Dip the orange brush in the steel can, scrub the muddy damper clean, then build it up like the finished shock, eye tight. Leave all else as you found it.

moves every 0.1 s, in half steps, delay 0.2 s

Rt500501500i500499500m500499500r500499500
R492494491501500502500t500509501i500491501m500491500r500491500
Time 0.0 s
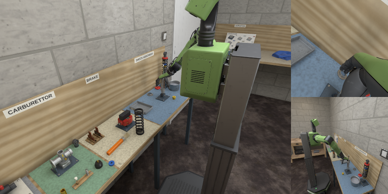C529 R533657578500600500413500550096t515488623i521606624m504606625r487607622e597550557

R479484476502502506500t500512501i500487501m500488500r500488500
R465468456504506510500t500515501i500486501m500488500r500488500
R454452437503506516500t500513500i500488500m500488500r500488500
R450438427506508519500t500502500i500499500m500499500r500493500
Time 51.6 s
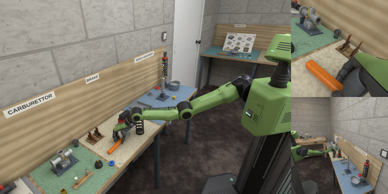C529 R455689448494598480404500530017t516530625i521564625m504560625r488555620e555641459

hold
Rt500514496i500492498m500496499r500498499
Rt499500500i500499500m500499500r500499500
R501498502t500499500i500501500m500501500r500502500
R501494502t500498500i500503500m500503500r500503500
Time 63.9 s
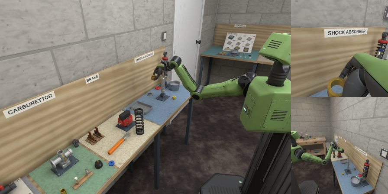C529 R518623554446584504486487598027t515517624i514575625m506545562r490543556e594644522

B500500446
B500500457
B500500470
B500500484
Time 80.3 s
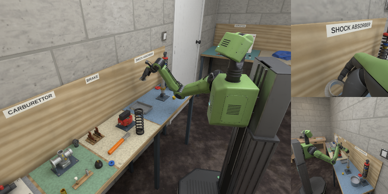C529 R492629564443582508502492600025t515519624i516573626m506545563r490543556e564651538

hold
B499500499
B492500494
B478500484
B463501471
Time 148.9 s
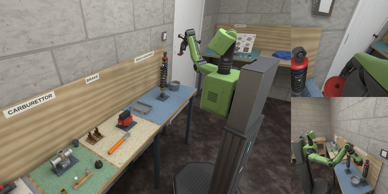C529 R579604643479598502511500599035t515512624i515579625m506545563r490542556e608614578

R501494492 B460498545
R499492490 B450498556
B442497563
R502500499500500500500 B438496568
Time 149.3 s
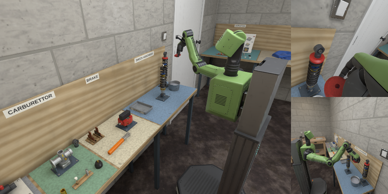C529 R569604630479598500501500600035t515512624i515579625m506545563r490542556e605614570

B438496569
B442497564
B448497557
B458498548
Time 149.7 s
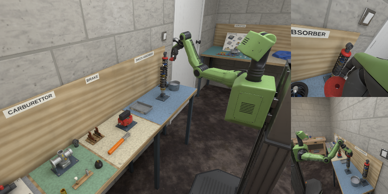C529 R554604600479598496480500598035t515512624i515579625m506545563r490542556e601614549

R498500504 B470499534
R498500504 B483499517
hold
R498502504
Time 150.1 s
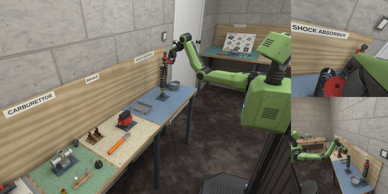C529 R549603580480598493468500595035t515512624i515578625m506545563r490542556e601614534

hold
hold
R503496497
hold
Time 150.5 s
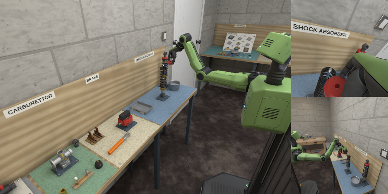C529 R549604581480598493468500595035t515512624i515579625m506545563r490542556e602614533

hold
hold
hold
hold
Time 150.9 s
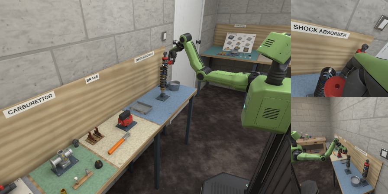C529 R549604581480598493468500595035t515512624i515579625m506545563r490542556e602614533

R483500517499508508500 B500500500
R466500537496516517500
R454504550494520524500
R449508554495520525500
R457510542497516521500t500515499i502484498r500501500
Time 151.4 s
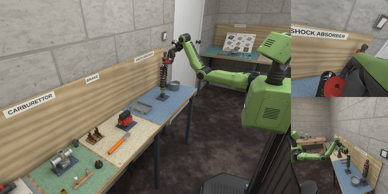C529 R545604585474596493473500596035t515512624i515578625m506545563r490542556e602613533

R474508525499510514500
R488504510
hold
hold
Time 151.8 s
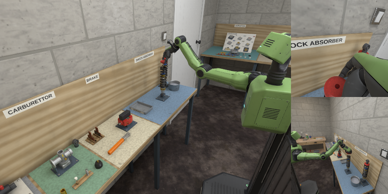C529 R536606593460591493484500599035t514511624i516578626m506545563r490543556e601609533

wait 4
R500498500
Rt503516498i501485497
hold
R500498500
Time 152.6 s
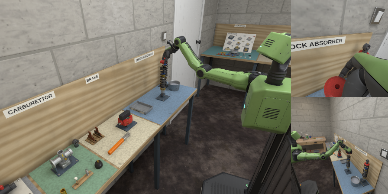C529 R535606594459591494485500599035t514511625i516578626m506545563r490543556e601609533

hold
R502504499
R504516499500502500500
R503524500500504500500
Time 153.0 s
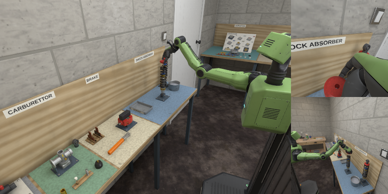C529 R535606594459591494485500599035t516511624i516578625m506545563r490543556e601609533

R502526499500504500500
R500528497500504500500
R500536497500506500500t500515499
R500534500
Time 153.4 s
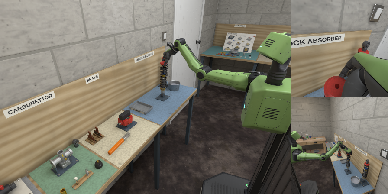C529 R536610594459591495487500599035t516511624i516578625m506545563r490543556e602613533

R500524500500504500500
R500510500
R500504497
hold
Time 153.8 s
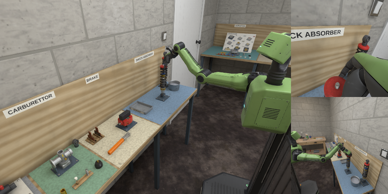C529 R536617594459591496490500600035t515511625i516578625m506545563r490543556e602619533

hold
hold
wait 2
R499500498
hold
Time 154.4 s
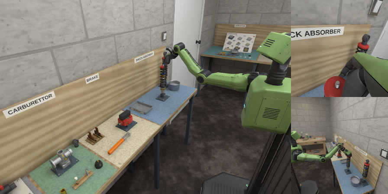C529 R536617594459591496491500600035t515511625i516578625m506545563r490543556e603619533

hold
Rt501512499i500489499
R500498500t500504500i500496500
Rt500499500i500501500
R502494499500500500500t500497500i501502500
R506476498t500496500i500503500
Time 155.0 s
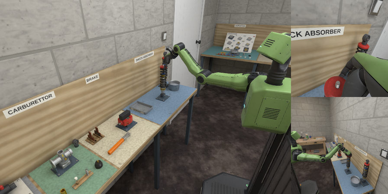C529 R536617594459591496491500600035t515511625i515579625m506545563r490543556e603619533

R511458498500502503500t500496500i500503500
R524456488502512511500t500495500i500508500m500499505r500498504
R536464474506524522500m500498507r500499505
R543480458506528529500t500498500m500498507r500499505
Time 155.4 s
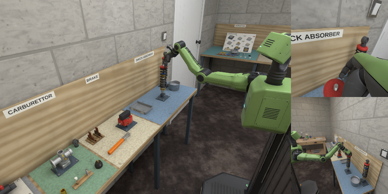C529 R537613594458591496491500600041t515507625i515582625m506545563r490543556e602617533

R544492444507528533500m500500506r500499505
R543500434506524532500m500501504r500499505
R543504434505518527500m500501503r500499504
R529504451503512519500
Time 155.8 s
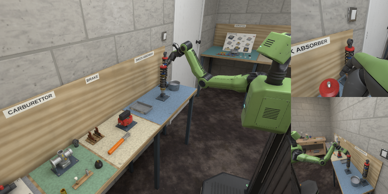C529 R545607586442581510510495599047t515504625i515589625m506543571r490541562e608630534

R515504471501506510500
R505502488
R500500494500500500500
hold
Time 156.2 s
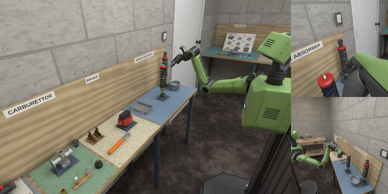C529 R551607576431571518520495598047t515504625i515589625m506543574r490540566e614640534

hold
hold
B501500504
B503500510
B506500519
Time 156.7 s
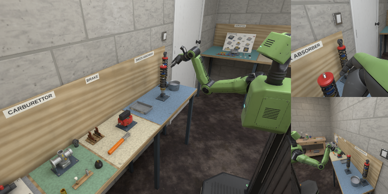C529 R551607576431570518520495598047t515504625i515589625m506544574r490540566e614640533

B508500527
R496502498 B511500535
B513500542
R497500500500500500500 B515501548
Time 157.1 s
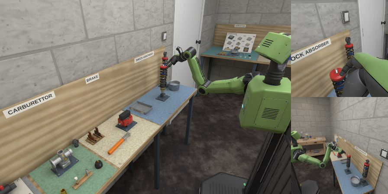C529 R540607570430570513514495599047t515504625i515589625m506544574r490540566e607640532

R497500500 B517501555
B519501560
R499500498 B520501565
B521501570
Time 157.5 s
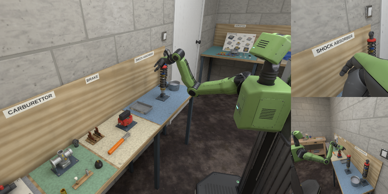C529 R513607553429570503499495600047t515504625i515589625m506544574r490540566e586640526

B523502575
B525502579
R497500497 B526502581
B526502583
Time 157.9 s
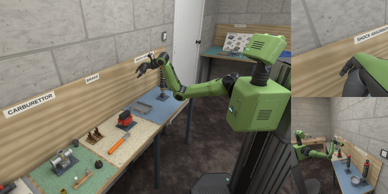C529 R480607523430570488478495597047t515504625i515589625m506544574r490540566e558640512

B526502586
B526503586
B527503586
R500500497 B527503584
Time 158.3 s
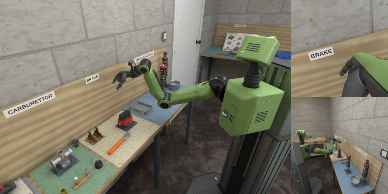C529 R450608479435570471455496589047t515504625i515589625m506544574r490540566e529640489

B526503582
B525502580
B525502577
B524502575
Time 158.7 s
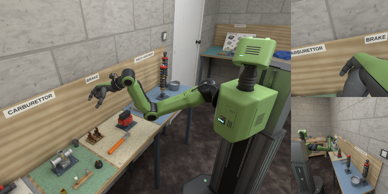C529 R431608428445570455434496575047t515504625i515589625m506544574r490540566e505640457

B522502572
B521502566
B519502561
R501498502 B517502555
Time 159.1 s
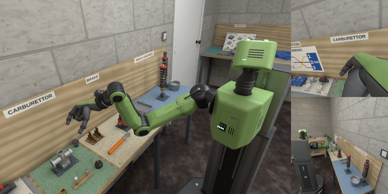C529 R426608381456571444419496558047t515504625i515589625m506544574r490540566e492640425

B515502549
B514501543
B512501536
B509501529
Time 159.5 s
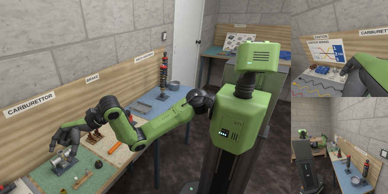C529 R429608347465570438411495545047t515504625i515589625m506544574r490540566e487640399

R501500502 B506501522
R501498504 B504501515
B502501508
hold
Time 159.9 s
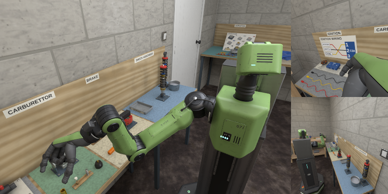C529 R432608330470571436408495538047t515504625i515589625m506544574r490540566e486640386

hold
B500500500
R500508500e500508500
R500524500e500524500
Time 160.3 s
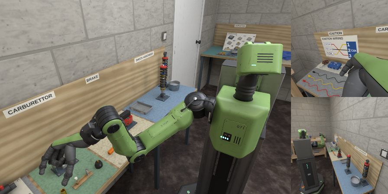C529 R433607329470570435407495537047t515504625i515589625m506544574r490540566e485640384

R500540500e500540500
R500546500e500546500
R500546500e500546500
R500536500e500538500
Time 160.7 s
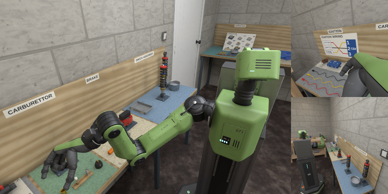C529 R433614329470571436407495537047t515504625i515589625m506544574r490540566e485645384

R500520500
hold
hold
hold
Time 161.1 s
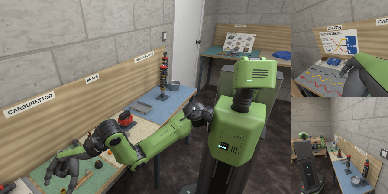C529 R432620329470570435407495537047t515504625i515589625m506544574r490540566e485653384

hold
R491508521500506500500t500503500i499495500
R481518543502516499500t500510500i499489500
R468528570500524497500t500510500i500490500
R460536588502532496500t500509500i500495500
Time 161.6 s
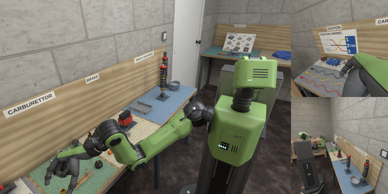C529 R432621330469570436408495539046t515504625i515588625m506544574r490540566e485653385

R454542600503536497500t500502500i500498500
R454542606506538498500t500502500i500499500
R454542609506540498500t500500499i500496500
R455540610506540498500t501506499i501492499m500500498r500500498
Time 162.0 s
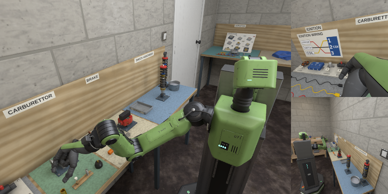C529 R423628348458572445419496558031t515515625i515579625m506544574r490540566e482655400

R457540609506542498500t500501500i500501500m500500501r500499500
R458538610506542498500i500503500m500500501r500500501
R458536610504542499500m500500501r500500501
R459534612506544500500t500499500
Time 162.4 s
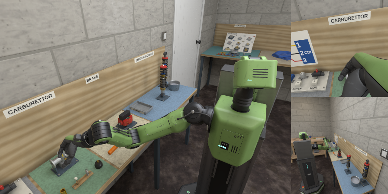C529 R413637371445575463439495579025t515518624i515573625m506543573r490540565e480653417

R465536612503544500500
R468538612501546502500
R469542611500548503500
R474546610498548501500
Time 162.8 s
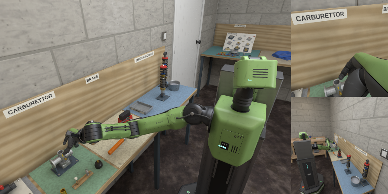C529 R403644396437576484467492594029t515516624i515578625m506543574r490540566e479649430

R482554608496550501500
R490564604496552501500
R499576596494552500500
R505580583492548499500
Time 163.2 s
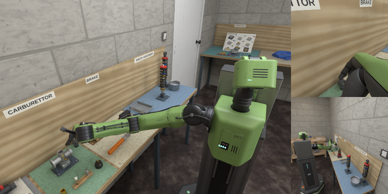C529 R397654420434575506503494600029t515516624i515578625m506543574r490540566e480646436

R511574562494540500500
R515560542496530498500
R512538524496520498500
R506518510497510500500
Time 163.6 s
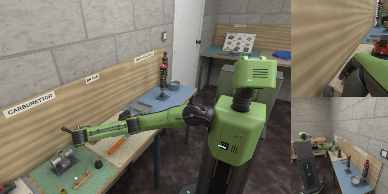C529 R397671438440576525536499593029t515516624i515578625m506543574r490540566e481648436

R504506505500504500500
hold
hold
hold
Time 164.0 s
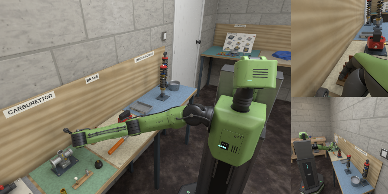C529 R399676442443576529545500589029t515516624i515578625m506543574r490540566e481650435

R486516502500492500500
R471532506500484500500
R464544510500480500500
R462546511500478500500
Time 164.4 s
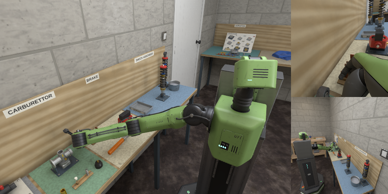C529 R397679442442576527542500591029t515516624i515578625m506543574r490540566e481650435

R468540509500480500500
R474532507500482500500
R483520504500488500500
R490512504500494500500
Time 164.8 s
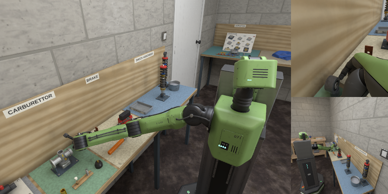C529 R390688444439577518528500596029t515516624i515578625m506543574r490540566e482652434

hold
hold
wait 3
R500498500
hold
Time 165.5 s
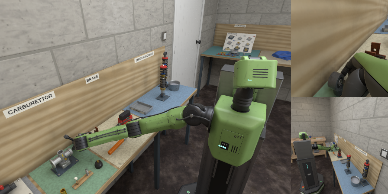C529 R388690445438577516524500597029t515516624i515578625m506543574r490540566e482652434

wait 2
Rt500505500i500495500
hold
Rt500505500i500495500
Rt500504500i500495500
Rt500504500i500495500
Rt500504500i500495500
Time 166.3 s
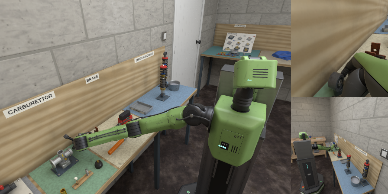C529 R388690445438577516524500597023t515520624i515573625m506543574r490540566e482652434

Rt500504500i500495500
Rt500504500i500495500
Rt500505500i500497500
Rt500505500i500501500
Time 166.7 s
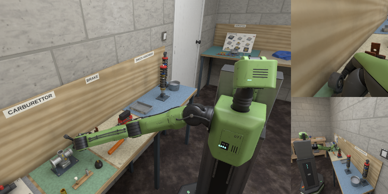C529 R388690445438577516524500597015t515525624i515567625m506543574r490540566e482652434

Rt500503499i500496499
Rt500507498i501490498m500500498r500500498
Rt501511496i502484495m500500497r500500497
Rt501513496i502485495m500500497r500500497
Rt501515496i502485496m500500497r500500497
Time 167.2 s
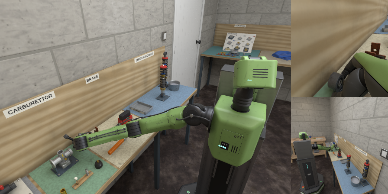C529 R388690445438577516524500597011t515528624i515565625m506543574r490540566e482652434

Ri502487496m500500497r500500497
Rm500500497r500500497
Ri502486496m500500497r500500497
hold
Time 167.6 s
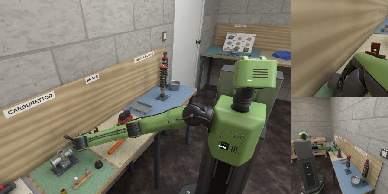C529 R388690445438577516524500597011t515528624i515563625m507544570r490540562e482652434

R503488497501502502500m500500497r500501497
R510470496501508502500
R519446489503510500500m500500497
R526424478504508499500t502515496m500501498r500501499
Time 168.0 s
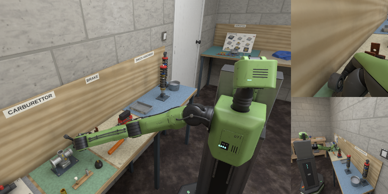C529 R388689444438577516525500597010t514528624i515564625m507544566r490540558e482652434

R522406465510494499500
R516394454516478500500
R512390447520466499500m500501499r500501499
R514388443520464499500
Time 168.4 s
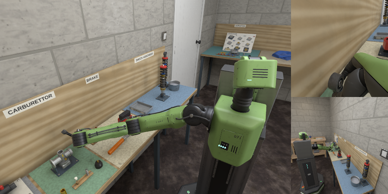C529 R392674440438576521527496596011t514528624i515564626m507544563r490542556e481649436

R517388440517464501500
R520390440514466504500
R521390442511468506500
R523390444509468508500
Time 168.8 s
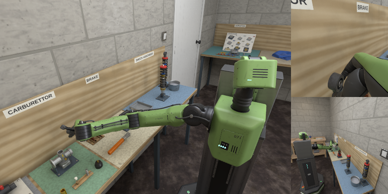C529 R395651428434573515503482598011t514528624i515564625m507545563r490543555e480642442

R525392444506468510500
R527396445505468512500
R528410452502472511500
R524430463502478509500
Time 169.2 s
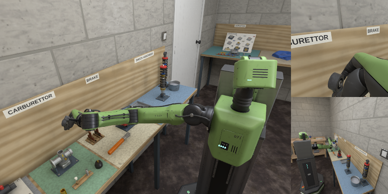C529 R400628416427569503481475595011t514528624i515564625m507545563r490543555e479636442

R517454477501486507500
R508474488501492504500
R503488495
hold
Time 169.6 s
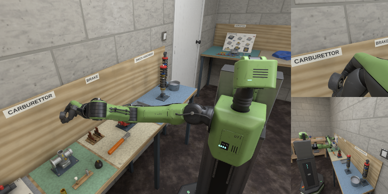C529 R405612407423564492467472590011t514528624i515564625m507545563r490543555e477634441

hold
hold
R502496499
R502482499e500484500
